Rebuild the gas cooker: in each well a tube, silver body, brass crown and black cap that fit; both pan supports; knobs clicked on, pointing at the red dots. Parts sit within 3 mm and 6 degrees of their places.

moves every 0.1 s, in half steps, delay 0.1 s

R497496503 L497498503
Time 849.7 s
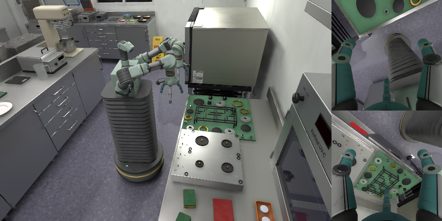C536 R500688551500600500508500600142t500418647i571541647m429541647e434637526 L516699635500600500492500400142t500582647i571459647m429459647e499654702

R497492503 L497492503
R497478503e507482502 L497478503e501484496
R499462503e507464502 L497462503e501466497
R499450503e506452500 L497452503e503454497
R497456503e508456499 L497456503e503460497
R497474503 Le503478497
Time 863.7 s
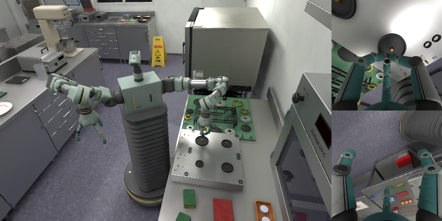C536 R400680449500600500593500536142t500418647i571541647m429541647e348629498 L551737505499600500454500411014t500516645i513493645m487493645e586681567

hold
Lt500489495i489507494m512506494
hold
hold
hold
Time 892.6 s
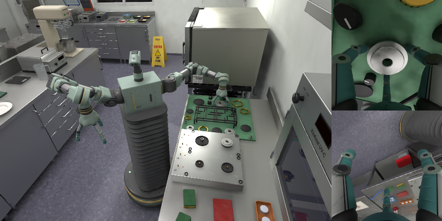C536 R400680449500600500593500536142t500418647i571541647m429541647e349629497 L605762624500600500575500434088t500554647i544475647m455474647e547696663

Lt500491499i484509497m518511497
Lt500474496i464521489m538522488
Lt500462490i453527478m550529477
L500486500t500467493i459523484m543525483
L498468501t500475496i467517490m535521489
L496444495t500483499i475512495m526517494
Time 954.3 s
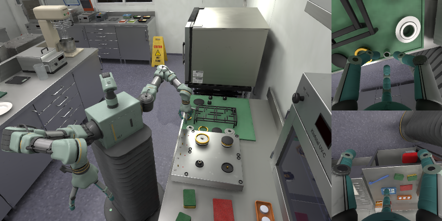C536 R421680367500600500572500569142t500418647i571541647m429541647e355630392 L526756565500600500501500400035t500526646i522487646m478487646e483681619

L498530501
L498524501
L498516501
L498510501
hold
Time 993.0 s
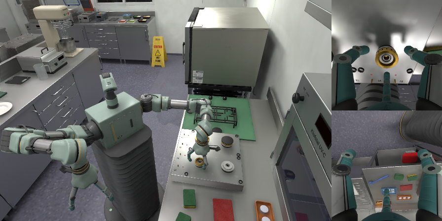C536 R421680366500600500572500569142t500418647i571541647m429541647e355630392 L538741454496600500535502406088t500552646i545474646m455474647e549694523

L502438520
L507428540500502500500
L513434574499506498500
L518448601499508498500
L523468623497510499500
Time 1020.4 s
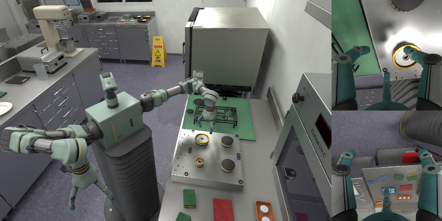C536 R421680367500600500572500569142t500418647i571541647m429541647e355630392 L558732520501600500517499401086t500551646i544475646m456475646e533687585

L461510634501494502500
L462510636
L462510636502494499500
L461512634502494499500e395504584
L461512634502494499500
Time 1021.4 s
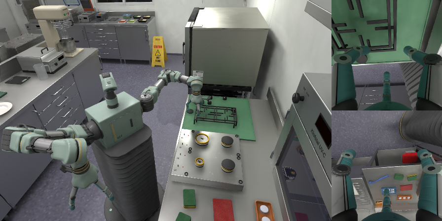C536 R421680367500600500572500569142t500418647i571541647m429541647e355630392 L543739575501600500525500403086t500551646i544475646m456475646e488687618

L463526627e405500526
L467530620502496499500
L472534602
L476536581
L483534552
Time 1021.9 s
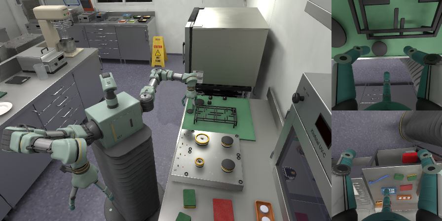C536 R421680367500600500572500569142t500418647i571541647m429541647e356630392 L537746599500600500528500404086t500551646i544475646m456475646e471688622

L489530531
L495520512
hold
hold
hold
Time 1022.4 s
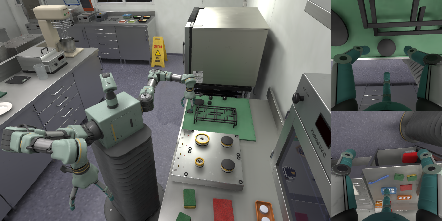C536 R421680367500600500572500569142t500418647i571541647m429541647e356630392 L536750603500600500528500404086t500551646i544475646m456475646e469689622

Re500498500 L496508501t500496500i496502500m504502500e500514500
L497520503t500495500i495502500m505503500
L497532503t500495500
L499538503498498501500t500496500i495503500m505503500
L499540503t500485497i481511496m519511496
L498538501t500495499i494504499m507504499
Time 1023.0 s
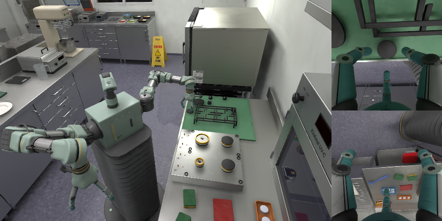C536 R421680367500600500572500569142t500418647i571541647m429541647e356630392 L536756603500600500528500404073t500545646i538478646m462478646e469693622

L498532501t500502501i503498501m497498501
L498526501
L498520501t500505501
L498516501
hold
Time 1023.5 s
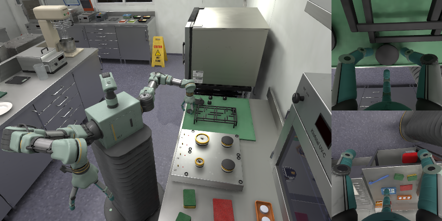C536 R421680367500600500572500569142t500418647i571541647m429541647e356630392 L536762603500600500528500404071t500544647i538478647m462478647e469696622

hold
Li501500500
hold
Li502500500
hold
Lt500492500i493505500m507504500
Lt500488500i490506500m510506500
Lt500488500m511506500
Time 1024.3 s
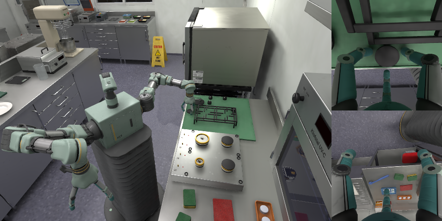C536 R421680367500600500572500569142t500418647i571541647m429541647e356630392 L536763603500600500528500404067t500541647i537478646m464479647e469696622

Lt500499500i499501500m501501500
Lt500488496i483510494m517510493
Lt500474488i466520482m534519481
L498500501t500464481i456526471m542524470
Lt500467483i462525474m538522474e502508499
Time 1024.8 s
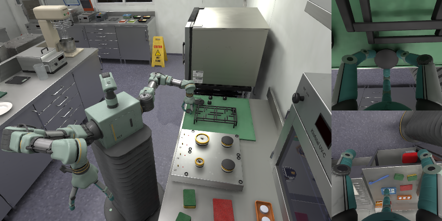C536 R421680367500600500572500569142t500418647i571541647m429541647e356630392 L536763603500600500528500404048t500532645i528482645m473485645e469696622

L502488499t500469484
L502470499
L500444494
L500418485e503462501
L497404463e509458501
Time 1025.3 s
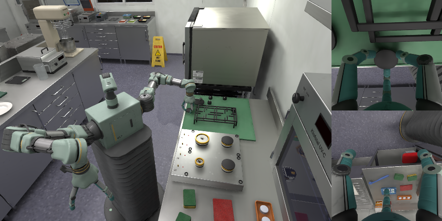C536 R421680367500600500572500569142t500418647i571541647m429541647e356630392 L536757602500600500528500404048t500531645i529482645m473485644e469693622

Re499498498 L496398436e522460497
L497408406e540466493
L498424383e556478490
L500440370e575490484
L498454364m539521475e588498478
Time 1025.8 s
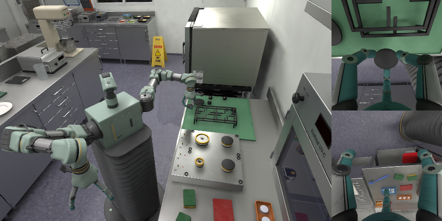C536 R421680367500600500572500569142t500418647i571541647m429541647e356630392 L536739584500600500528500404049t500532645i529483645m472485644e477687621

L500464361e600506472
L497472360
L497476360
L497478358
L498482358
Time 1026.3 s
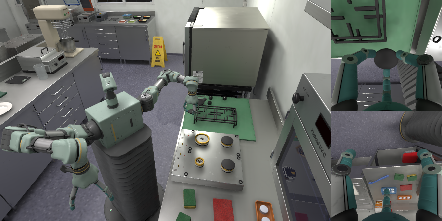C536 R421680367500600500572500569142t500418647i571541647m429541647e355629392 L537734558500600500528500404049t500532645i530483645m473484645e500687613

L498484356
L498486356
L498488356
L498490358
L498490358
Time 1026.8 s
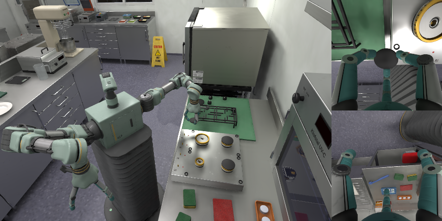C536 R421680367500600500572500569142t500418647i571541647m429541647e355629392 L537731525500600500528500404049t500532645i530483645m473484645e526687593

L498492358
L496492356
L496494356e572492353
L496496356
L498496358
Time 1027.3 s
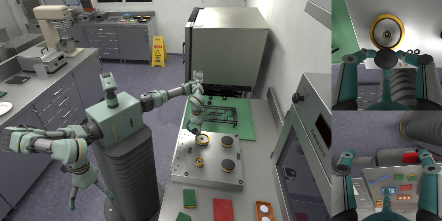C536 R421680367500600500572500569142t500418647i571541647m429541647e355630392 L537730495500600500528500404049t500532645i530483645m473484645e544686563

L498498358
L499500360
L498504364499500498500
L498506377
L497510394
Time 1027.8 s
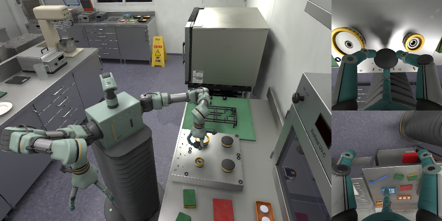C536 R421680367500600500572500569142t500418647i571541647m429541647e355630392 L537731469500600500528500404049t500532645i530483645m473484645e549686534

L498514421
L498516448
L499514471
hold
L499502498
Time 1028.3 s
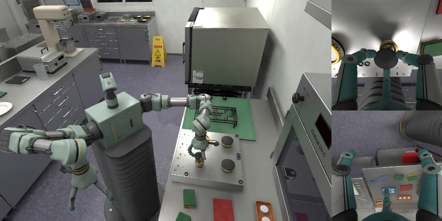C536 R421680366500600500572500569142t500418647i571541647m429541647e355630392 L537734454500600500528500404049t500532645i530483645m473484645e549687523

hold
hold
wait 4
L501498504
hold
hold
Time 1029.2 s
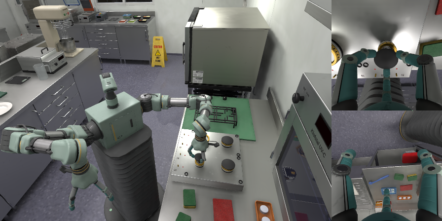C536 R421680366500600500572500569142t500418647i571541647m429541647e355630392 L537735454500600500528500404049t500532645i530483645m473484645e549687523

L499496503
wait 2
L501508497501500502500
L503520495501500504500
L503530495
L501530497
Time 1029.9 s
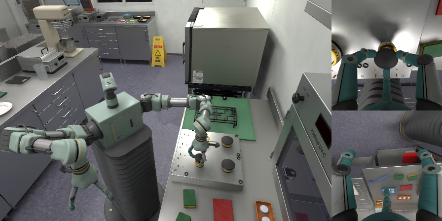C536 R421680367500600500572500569142t500418647i571541647m429541647e355630392 L538737454499600501529501404049t500532645i530483645m473484645e549689522

L500524500
L499516503
L499508503
hold
hold
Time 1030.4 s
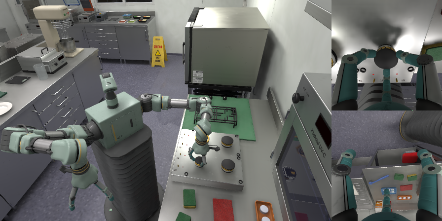C536 R421680367500600500572500569142t500418647i571541647m429541647e355630392 L538741453499600501528501404049t500532645i530483645m473484645e549691522

L499498503
Li460524473
hold
Lt500483494i477514490m522512491
Lt500499500i500500501m501500500
L499496503t500501500i501499500m499499500
Lt500502500i502499500m498499500
Lt500503500i502499500m498499500
Lt500508500i506496500m492496500
Lt500518501i514492501m484491501
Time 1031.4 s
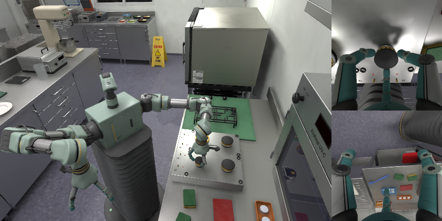C536 R421680366500600500572500569142t500418647i571541647m429541647e355630392 L538741453499600501528501404059t500537645i534481646m469482645e549691522

Lt500525501i520488501m478487501
Lt500521501i518490501m481489501
hold
Lt500505500
hold
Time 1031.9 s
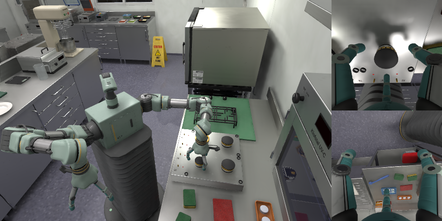C536 R421680366500600500572500569142t500418647i571541647m429541647e355630392 L538741453499600501528501404110t500564647i555468647m445468647e549691522

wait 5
L499494503
L499484504
L500466506
L502452525
L504448553
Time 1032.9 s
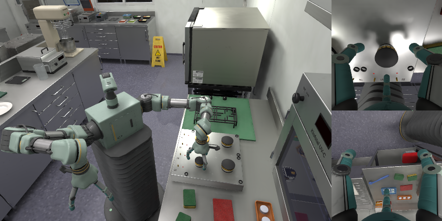C536 R421680366500600500572500569142t500418647i571541647m429541647e355630392 L538738454499600501528501404111t500564647i555468647m445468647e549689523

L508454590
L513466618500498500500
L516476636500496500500
L517486644500494500500
L515492646500492500500
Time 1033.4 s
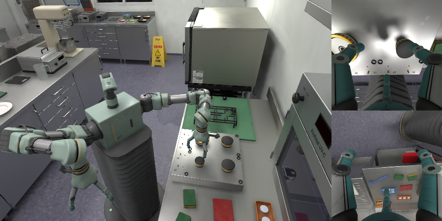C536 R421680367500600500572500569142t500418647i571541647m429541647e355630392 L541731474499600500530501404111t500564647i555468647m445468647e548685545

L515496646500492500500
L515498646501492502500
L515500646503494501500
L515502646502494499500
L515504646502492499500
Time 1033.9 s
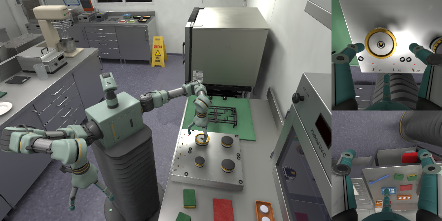C536 R421680367500600500572500569142t500418647i571541647m429541647e355630392 L545731507499600500535501406111t500564647i555468647m445468647e538686575

L515506646500492500500
L517506646500492500500
L517506646500494500500
L517506646502494499500
L515506644502494499500
